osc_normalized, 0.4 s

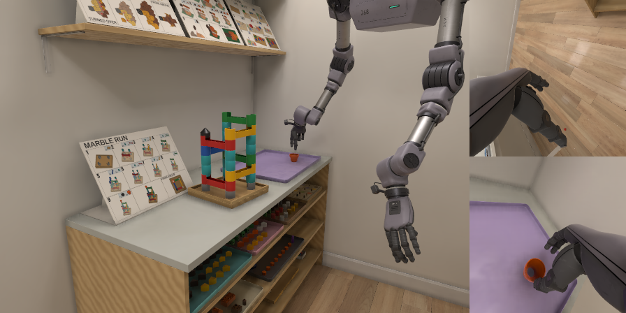R -25 -558 831, 1 0 -100, -53 -85 -1, 65, tips 15 7 124, 24 86 126, 5 86 125, -11 40 66, -27 38 59. L 323 352 746, -40 37 -84, -91 -28 31, 96, tips 15 12 123, 26 -105 124, 5 -106 125, -16 -106 122, -40 -102 103. Base. Camera 1189 841 1224, -49 -84 -24, -86 51 0

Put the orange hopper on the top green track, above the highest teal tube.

[-0.012, -0.002, -0.127, -0.005, 0.018, -0.001, -0.35, 0.000, 0.000, 0.000, 0.000, 0.000, 0.000, 0.000, 0.000, 0.000, 0.000, 0.000, 0.000, 0.000, 0.000, 0.000, 0.000, 0.000, 0.000, 0.000, 0.000, 0.000, -1.00, 0.000, 0.000, 0.000, 0.000, 0.000, 0.000, 0.000, 0.000, 0.000, 0.000, 0.000, 0.000, 0.000, 0.000, 0.000, 0.000, 0.000, 0.000]
